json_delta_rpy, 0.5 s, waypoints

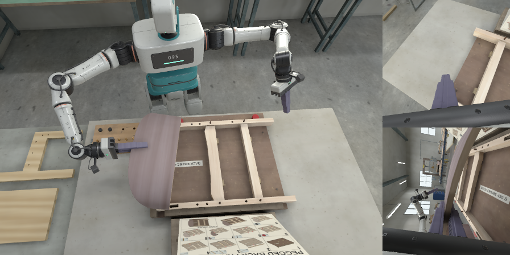R 524 -201 1077, 5 98 -17, -5 -17 -98, 11. L 483 476 1060, 45 22 -87, 45 -89 1, 0. Base. Camera 924 -89 1911, -47 11 -88, 23 97 0

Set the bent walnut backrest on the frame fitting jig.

{"right": {"position": {"x": -2.6, "y": -4.4, "z": -18.1}, "rotation": {"roll": 0.2, "pitch": -0.6, "yaw": 7.6}, "grip": 0.00}, "left": {"position": {"x": -0.1, "y": 0.1, "z": -0.1}, "rotation": {"roll": 0.0, "pitch": 0.1, "yaw": -0.1}}}
